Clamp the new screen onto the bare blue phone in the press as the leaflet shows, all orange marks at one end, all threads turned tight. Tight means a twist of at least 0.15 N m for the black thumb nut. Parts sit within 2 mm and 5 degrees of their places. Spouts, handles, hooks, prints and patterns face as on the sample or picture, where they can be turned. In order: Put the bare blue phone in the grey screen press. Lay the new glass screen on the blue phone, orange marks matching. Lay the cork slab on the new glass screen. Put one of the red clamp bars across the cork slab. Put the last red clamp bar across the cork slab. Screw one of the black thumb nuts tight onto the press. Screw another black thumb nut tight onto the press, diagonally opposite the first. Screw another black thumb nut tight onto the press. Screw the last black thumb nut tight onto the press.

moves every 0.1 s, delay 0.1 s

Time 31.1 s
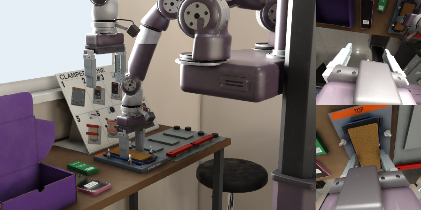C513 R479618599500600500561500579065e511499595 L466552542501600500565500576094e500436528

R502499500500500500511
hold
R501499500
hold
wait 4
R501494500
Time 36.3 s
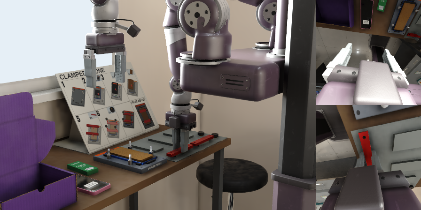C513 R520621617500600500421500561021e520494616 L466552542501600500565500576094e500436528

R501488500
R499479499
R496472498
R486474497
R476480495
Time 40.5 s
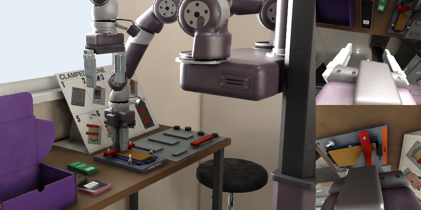C513 R469616608500600500421500561021e509503600 L466552542501600500565500576094e500436528

R501499500
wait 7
R501499500500500500511
hold
R502500500
hold
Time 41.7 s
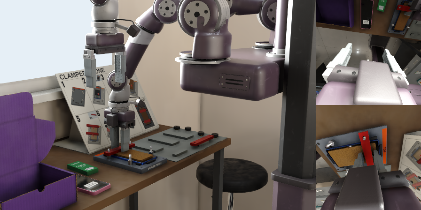C513 R469616608500600501421500561032e509503600 L466552542501600500565500576094e500436528

hold
hold
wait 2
R501494500
R501488500
R501481501
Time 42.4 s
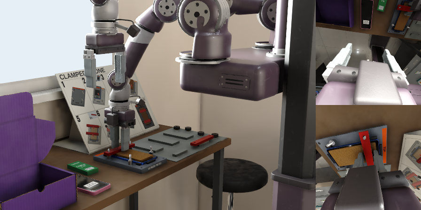C513 R469615607500600501421500561032e509502600 L466552542501600500565500576094e500436528

R503477502500500500508
R513483507
R525492513
R541496523
R555498531
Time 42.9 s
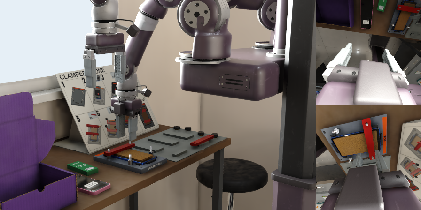C513 R477607612500600500421499561040e511491603 L466552542501600500565500576094e500436528

R562499534
R564499535
R564499535
R563499535e522492544 Le501500500
R561499534e523495546 Le501501500
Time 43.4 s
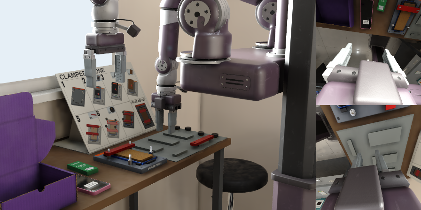C513 R514607632499600500421499561040e523481626 L466552542501600500565500576094e500436528

R557500532e528498545 Le501501500
R549500528
R541500522
R529503515
R519506510
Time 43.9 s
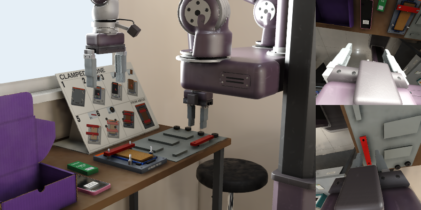C513 R539608645499600500421500561040e539481645 L466552542501600500565500576094e501436528

R510507505
R504507501
R501504500
R501502500
hold
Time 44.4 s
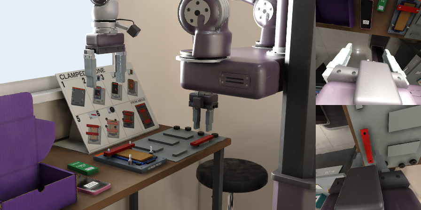C513 R542611646500600500421500561040e540484647 L466552542501600500565500576094e501436528

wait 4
R500499499
hold
R500499499
hold
hold
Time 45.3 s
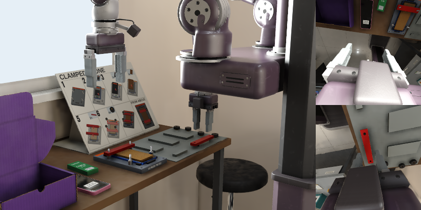C513 R542611646500600500421500561040e540484647 L466552542501600499565500576094e501436528

R501503499
R501508498
R501514498
R501518499
R500516499
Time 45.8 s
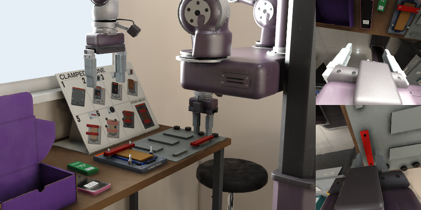C513 R542617645500600500421500561040e539491648 L466552542501600500565500576094e501436528

R500511499
R501506499
R501503500
hold
hold
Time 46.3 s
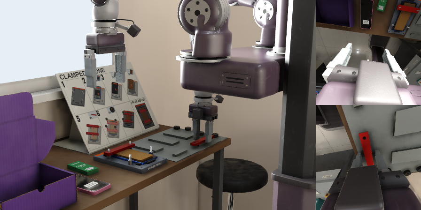C513 R542621645500600500421500561040e539494648 L466552542501600500565500576094e501436528

R501500499500500500475
hold
hold
R500499500
hold
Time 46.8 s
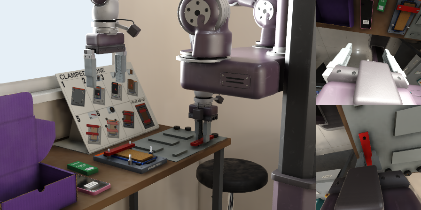C513 R542621645500600500421500561022e539495648 L466552542501600499565500576094e501436528

hold
R501499499500500500490
hold
hold
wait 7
R501495500
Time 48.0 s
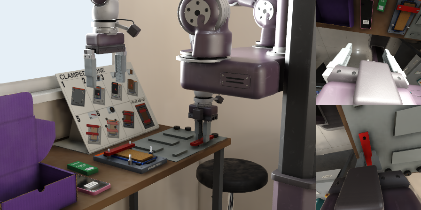C513 R542621645500600500421500561021e539495648 L466552542501600499565500576094e501436528

R500489499
R500480499
R498472497
R489472488
R479476478500500500500
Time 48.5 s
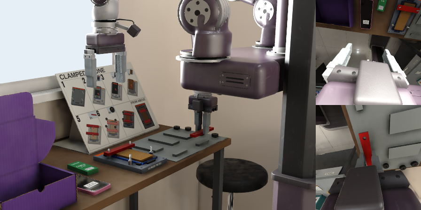C513 R541612644500600500421500561021e539486647 L466552542501600499565500576094e501436528

R467485466
R457494457
R453498453
R455499455
R468500468
